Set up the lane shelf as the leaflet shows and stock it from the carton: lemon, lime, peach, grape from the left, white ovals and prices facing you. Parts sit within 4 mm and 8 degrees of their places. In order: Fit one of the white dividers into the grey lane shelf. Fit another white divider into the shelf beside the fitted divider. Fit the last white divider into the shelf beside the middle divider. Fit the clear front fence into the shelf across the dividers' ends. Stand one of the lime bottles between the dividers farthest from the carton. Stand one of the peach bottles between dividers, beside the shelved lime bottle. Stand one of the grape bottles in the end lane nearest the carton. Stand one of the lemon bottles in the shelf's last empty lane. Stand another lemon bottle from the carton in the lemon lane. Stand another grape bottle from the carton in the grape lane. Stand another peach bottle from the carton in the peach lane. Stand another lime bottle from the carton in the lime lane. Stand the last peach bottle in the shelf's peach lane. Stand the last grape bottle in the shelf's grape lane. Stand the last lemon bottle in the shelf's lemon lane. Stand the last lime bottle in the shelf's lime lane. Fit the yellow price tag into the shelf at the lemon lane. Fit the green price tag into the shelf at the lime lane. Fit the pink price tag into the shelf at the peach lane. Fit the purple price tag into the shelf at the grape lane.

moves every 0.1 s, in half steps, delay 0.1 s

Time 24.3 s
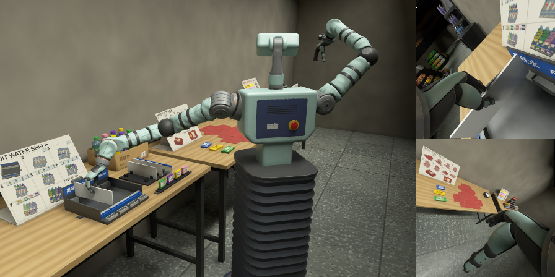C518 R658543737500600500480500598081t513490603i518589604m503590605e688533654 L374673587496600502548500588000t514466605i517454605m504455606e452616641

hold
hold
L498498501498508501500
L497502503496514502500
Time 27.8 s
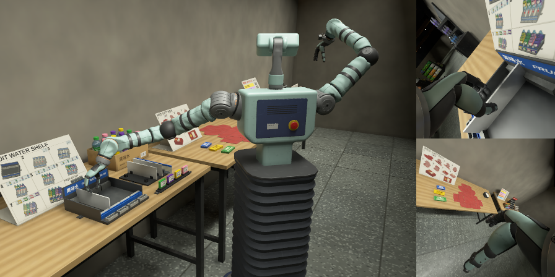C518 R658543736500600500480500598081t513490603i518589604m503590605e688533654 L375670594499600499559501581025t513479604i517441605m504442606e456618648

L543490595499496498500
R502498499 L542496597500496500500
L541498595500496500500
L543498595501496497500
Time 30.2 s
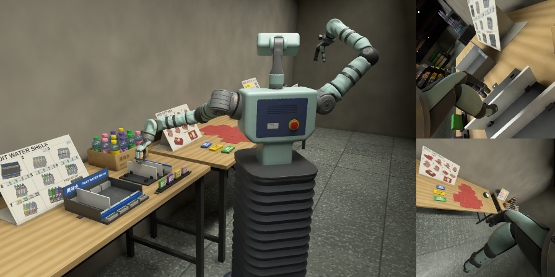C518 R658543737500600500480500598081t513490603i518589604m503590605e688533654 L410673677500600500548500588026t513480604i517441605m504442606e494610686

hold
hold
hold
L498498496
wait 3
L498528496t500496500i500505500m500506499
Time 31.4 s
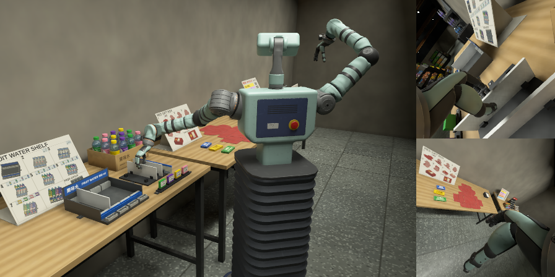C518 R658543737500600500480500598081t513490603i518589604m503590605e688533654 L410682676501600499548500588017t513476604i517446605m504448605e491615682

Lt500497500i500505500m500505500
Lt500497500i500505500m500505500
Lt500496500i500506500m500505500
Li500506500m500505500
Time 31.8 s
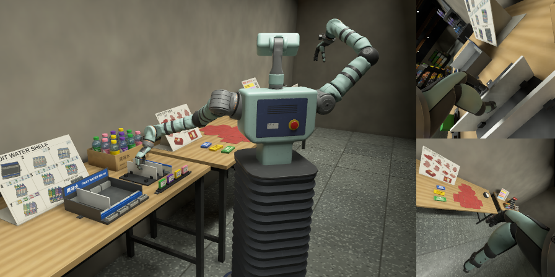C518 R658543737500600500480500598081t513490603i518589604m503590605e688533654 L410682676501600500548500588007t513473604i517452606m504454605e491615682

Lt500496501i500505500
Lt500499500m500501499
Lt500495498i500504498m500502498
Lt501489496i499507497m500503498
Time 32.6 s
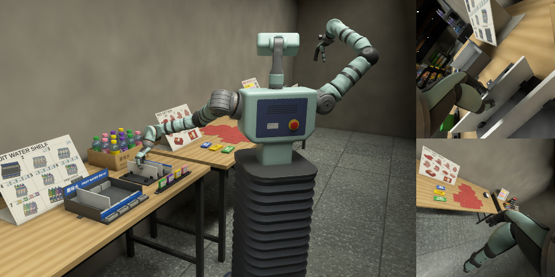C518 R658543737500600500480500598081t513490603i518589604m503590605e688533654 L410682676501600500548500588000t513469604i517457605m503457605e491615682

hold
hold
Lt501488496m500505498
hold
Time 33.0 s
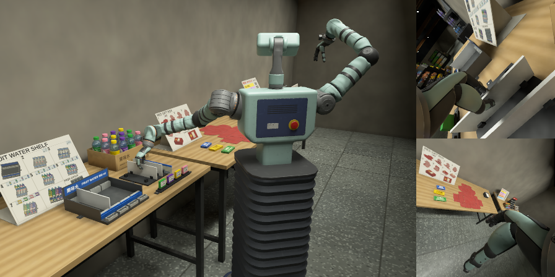C518 R658543737500600500480500598081t513490603i518589604m503590605e688533654 L410682676501600500548500588000t513469604i517457605m504457605e491615682

hold
hold
hold
L501478497
L500458496
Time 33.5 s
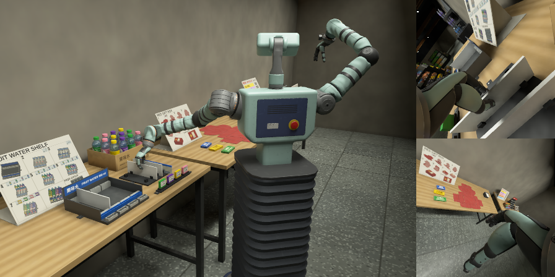C518 R658543737500600500480500598081t513490603i518589604m503590605e688533654 L410682676501600500548500588000t513469604i517458605m503457605e491614683

L499444478
L498436457
L496448429501500502500e510482513
L494464406e502494504
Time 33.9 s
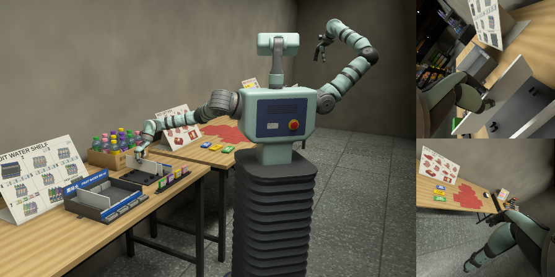C518 R658543737500600500480500598081t513490603i518589604m503590605e688533654 L409670670500600500548500588000t513469604i517457605m503457605e494610686

L493474398e492502497
L489476395498500501500
L479482397499500503500
L468486400
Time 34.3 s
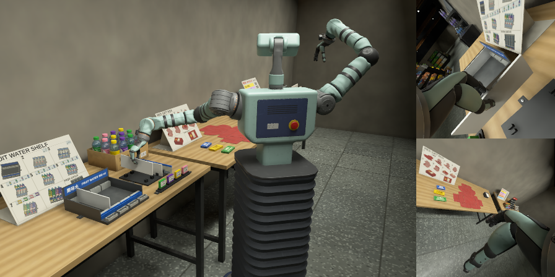C518 R658543737500600500480500598081t513490603i518589604m503590605e688533654 L407664647499600501548500588000t513469604i517457605m503457605e490611684

L458492403
L452494405501500502500
L449496407
L449498407
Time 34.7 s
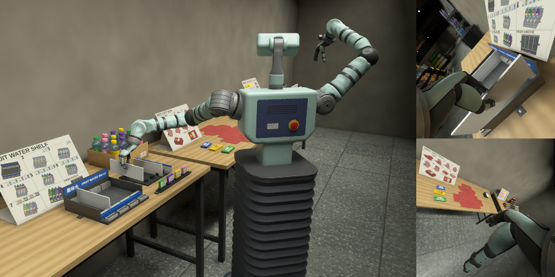C518 R658543737500600500480500598081t513490603i518589604m503590605e688533654 L398663626498600501548500588000t513469604i517457605m503457605e475613675

L449500409501500502500
L450502411502500504500
L457518425
L466534445
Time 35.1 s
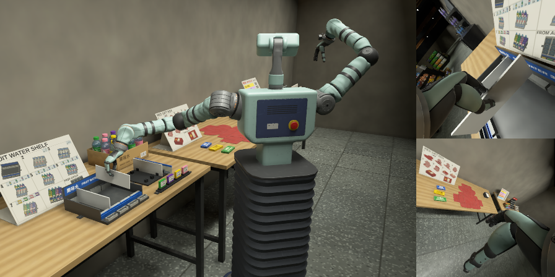C518 R658543737500600500480500598081t513490603i518589604m503590605e688533654 L386664607497600501548500588000t513469604i517457605m503457605e462616661

L480536472502500504500
L491528491
L500516500
hold
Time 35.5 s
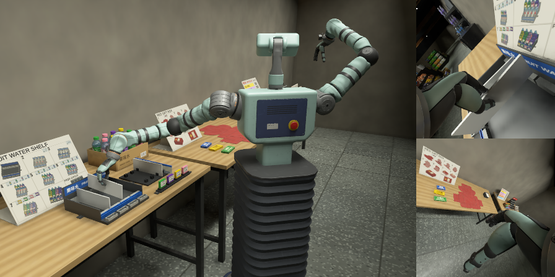C518 R658543737500600500480500598081t513490603i518589604m503590605e688533654 L382672601496600502548500588000t513469604i517457605m503457605e461619655

hold
hold
hold
hold
hold
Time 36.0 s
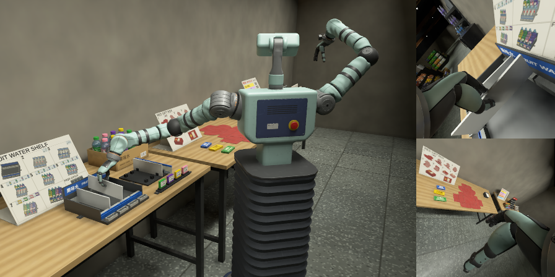C518 R658543737500600500480500598081t513490603i518589604m503590605e688533654 L382672602496600502548500588000t513469604i517457605m503457605e461619655

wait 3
L502496499
hold
hold
L498500501499502498500
L494504501498504496500
L493506499498506495500
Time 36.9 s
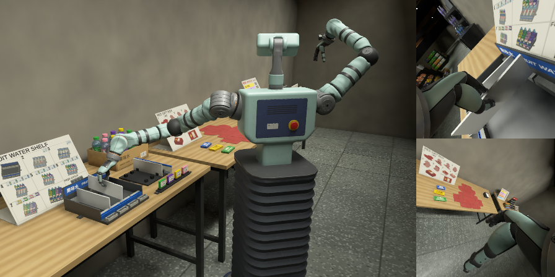C518 R658543737500600500480500598081t513490603i518589604m503590605e688533654 L382673602497600502549500587000t513469604i517457605m503457605e460620654

L494506501499506494500
L496506500
L499506498
L502506499
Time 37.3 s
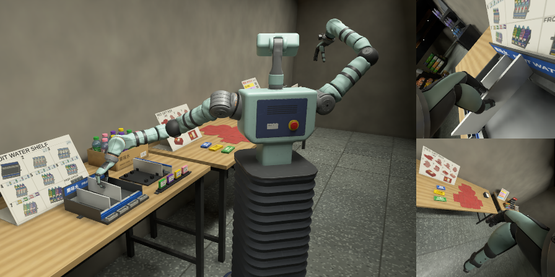C518 R658543737500600500480500598081t513490603i518589604m503590605e688533654 L381675602501600501552499586000t513469604i517457605m503457605e459620652

L502508499
hold
hold
hold
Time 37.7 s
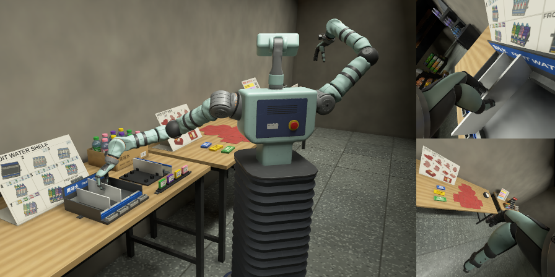C518 R658543737500600500480500598081t513490603i518589604m503590605e688533654 L381677602500600501552499586000t513469604i517457605m503457605e460621651

hold
hold
L500506500497500499500
L498516501497500497500
L496518500498500495500
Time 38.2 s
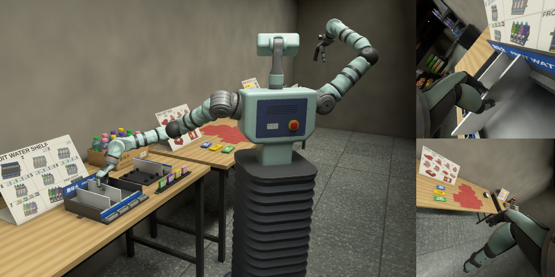C518 R658543737500600500480500598081t513490603i518589604m503590605e688533654 L380679602502600500552500586000t513469604i517457605m503457605e460622650

L497514499498500495500
L499508498
hold
hold
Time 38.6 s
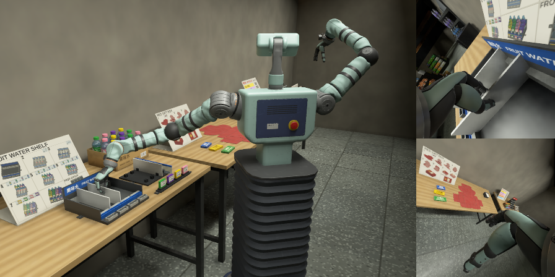C518 R658543737500600500480500598081t513490603i518589604m503590605e688533654 L380682602504600498552499586000t513469604i517457605m503458605e459622648

L502498499
Lt501491497i500506497m500503498
L502496499t500497499i500502499m500501499
L502494499t500501500i500499500m500499500
Lt500501500i500499500m500499500
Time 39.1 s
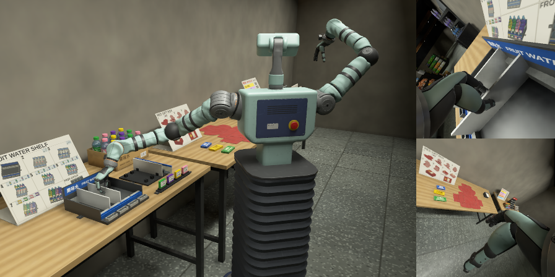C518 R658543737500600500480500598081t513490603i518589604m503590605e688533654 L380681602504600499552499586001t513470604i517457605m503457605e459622648

Lt500502500i500498500m500498500
L500494500t500502500i500498500m500498500
L500490500t500506500i500493500m500493500
L501480497t500510500i500488500m500488500
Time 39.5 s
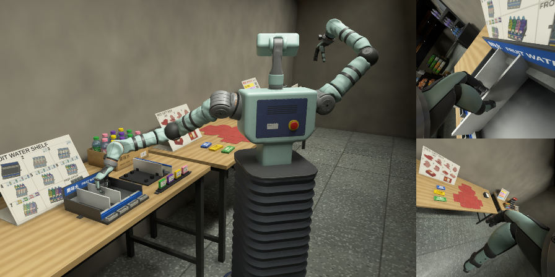C518 R658543737500600500480500598081t513490603i518589604m503590605e688533654 L380681603504600498552499586005t513472604i517454605m503455605e459622648

L502468499t500507500i500489500m500488500
L507450510
L514442526
L526456556i501498500
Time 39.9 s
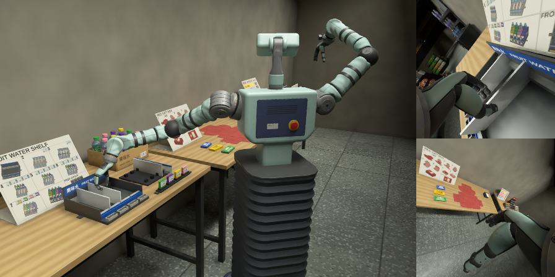C518 R658543737500600500480500598081t513490603i518589604m503590605e688533654 L381673604504600499552499586025t513480604i517443605m503442605e460618655

L535476581500498500500e538480568
L541488589
L542494591500498500500
L541496594501498502500
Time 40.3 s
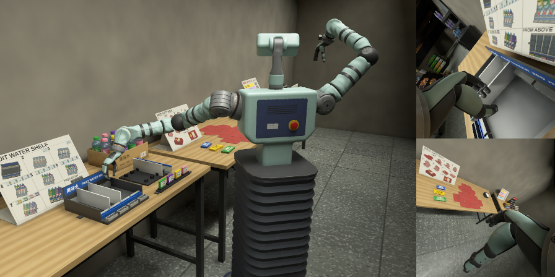C518 R658543737500600500480500598081t513490603i518589604m503590605e688533654 L388668622503600499551499586026t513480604i518441605m503442605e470615669

L540498592
L541498589
L542498591500498500500
L540498592
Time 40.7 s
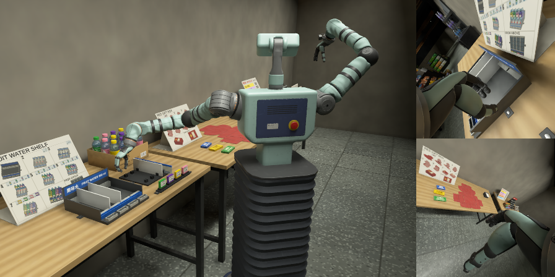C518 R658543737500600500480500598081t513490603i518589604m503590605e688533654 L397668643502600499550500586026t513480604i518441605m503442605e482613679

L540498592502498499500
L540498592
L539498590500498500500
L541498589
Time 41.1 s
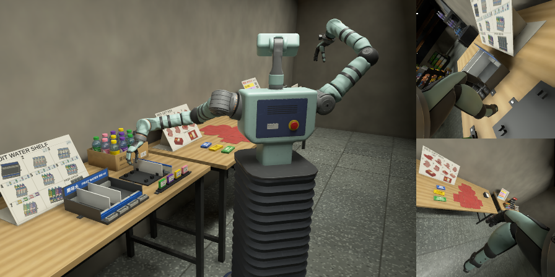C518 R658543737500600500480500598081t513490603i518589604m503590605e688533654 L406668664501600499549500587026t513480604i518441605m503442605e492610685

L540500587501500502500
L535504581
L529510568502498499500
L520520544502498499500e501494502
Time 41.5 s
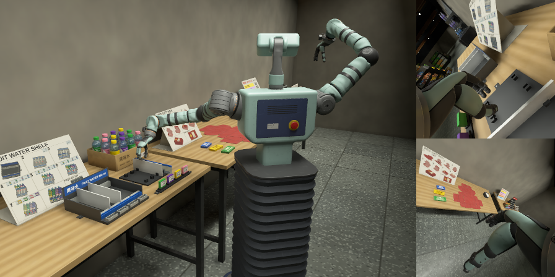C518 R658543737500600500480500598081t513490603i518589604m503590605e688533654 L414669683500600499549501587026t513480604i518441605m503442605e497608688

L509522520
L501512506
L499504498
hold
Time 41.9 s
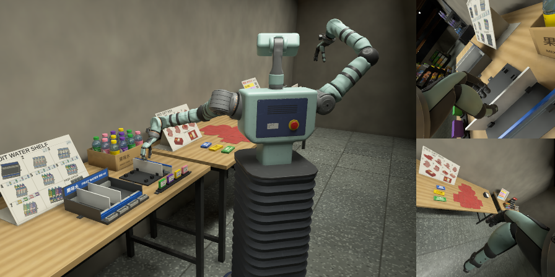C518 R658543737500600500480500598081t513490603i518589604m503590605e688533654 L416673688500600500548500588026t513480604i518441605m503442605e497609688

L501498497
hold
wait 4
L498498496
hold
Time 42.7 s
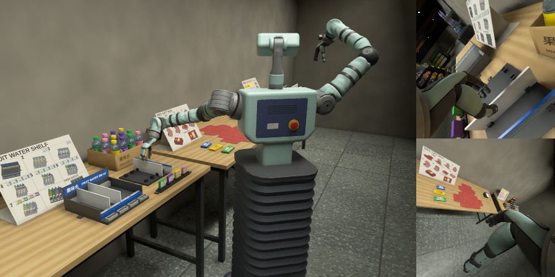C518 R658543737500600500480500598081t513490603i518589604m503590605e688533654 L416673688500600500548500588026t513480604i518441605m503442605e497609688

hold
hold
L498528496t500496500i500503500m500504500
L498554496
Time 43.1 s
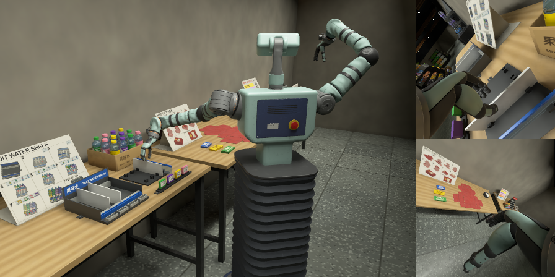C518 R658543737500600500480500598081t513490603i518589604m503590605e688533654 L416676687500600500548500588025t513480604i518442605m503442605e496610687

L499542498501500502500t500496500i500503500m500504500
L499520498t500496500i500503500m500505500
Li500503500
Lt500497500i500503500m500505500
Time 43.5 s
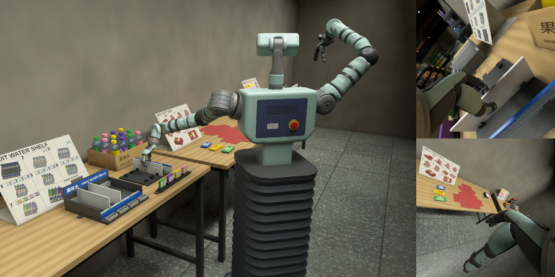C518 R658543737500600500480500598081t513490603i518589604m503590605e688533654 L416682687500600500548500588015t513475604i518446605m503448605e494614684

Lt500497500i500503500m500505500
Lt500497500i500503500m500505500
Lt500497500i500503500m500505500
Lt500496500i500503500m500505500
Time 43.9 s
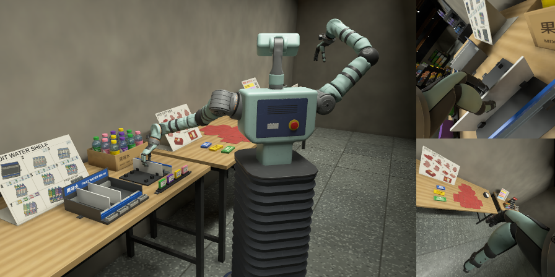C518 R658543737500600500480500598081t513490603i518589604m503590605e688533654 L416682687500600500548500588007t513471604i518449605m503454605e494614685

Li500503500m500505500
Lt499496500i500504500m500501500
Lt500501500
Li500504500
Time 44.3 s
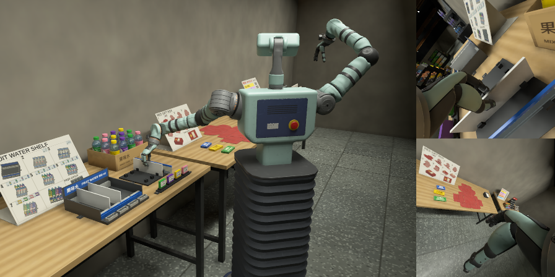C518 R658543737500600500480500598081t513490603i518589604m503590605e688533654 L416682687500600500548500588003t513470605i518453605m503455606e494614685

Li500503500
Lt499500500
Lt499500500
hold
hold
Lt499500500
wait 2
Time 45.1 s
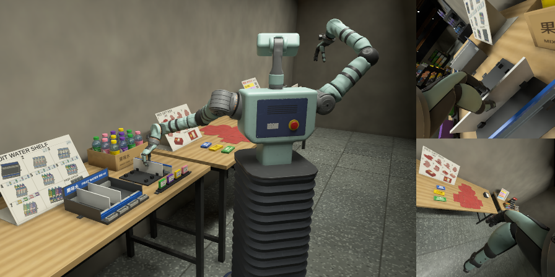C518 R658543737500600500480500598081t513490603i518589604m503590605e688533654 L416682687500600500548500588003t512472605i518456605m503456606e494614685

hold
Lt501500500
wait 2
L499480498
L500462496
L498448481
L493440461
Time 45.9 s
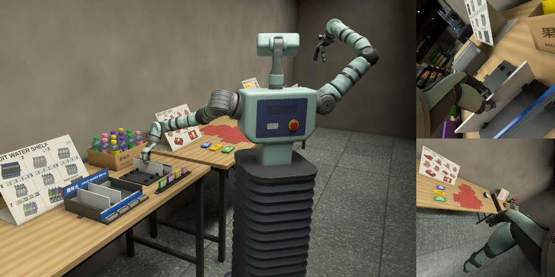C518 R658543737500600500480500598081t513490603i518589604m503590605e688533654 L416677687500600500548500588004t513472605i518456605m503456606e497611687

L490452434
L484470413e503496501
L482480403501498502500e495502498
L480482399e489506494
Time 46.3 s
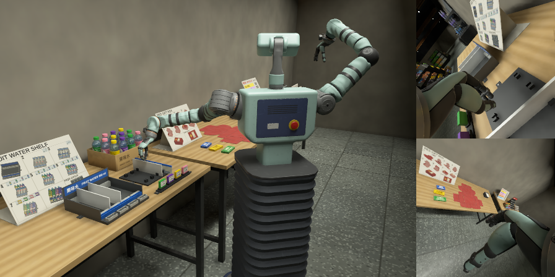C518 R658543737500600500480500598081t513490603i518589604m503590605e688533654 L413668671499600501548500588003t513472605i518456605m503456605e498609688

L481482401e481508491
L479482402499500503500e474508487
L476486403
L469488404
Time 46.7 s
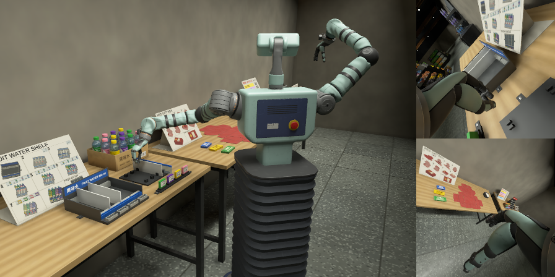C518 R658543737500600500480500598081t513490603i518589604m503590605e688533654 L409665652498600501547500588003t513472605i518456605m503456605e494610686

L461492406501500502500
L454496409
L449500413
L451506417501500502500
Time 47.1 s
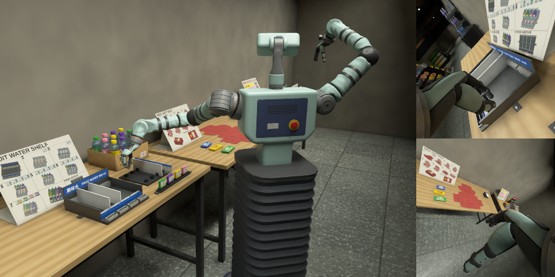C518 R658543737500600500480500598081t513490603i518589604m503590605e688533654 L401663632497600502547500588003t513472605i518456605m503456605e482613679

L459520431
L469534452
L482536475502500504500
L492528493
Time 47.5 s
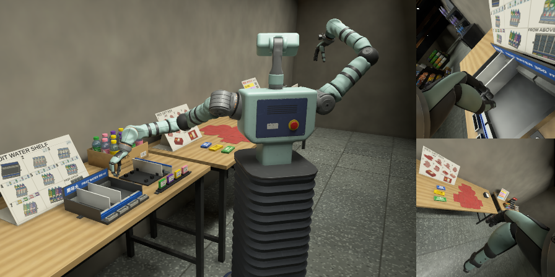C518 R658543737500600500480500598081t513490603i518589604m503590605e688533654 L391669616497600502547500588003t513472605i518456605m503456605e470618667

L500514500
hold
hold
hold
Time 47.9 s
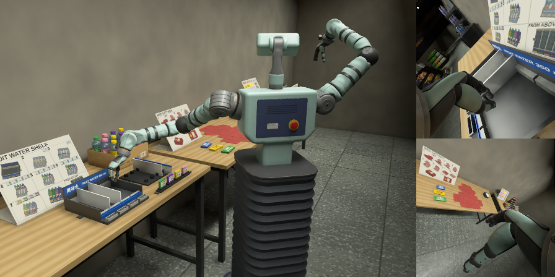C518 R658543737500600500480500598081t513490603i518589604m503590605e688533654 L390673616496600502547500588003t513472605i518456605m503456605e470619667

hold
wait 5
L502496499
hold
hold
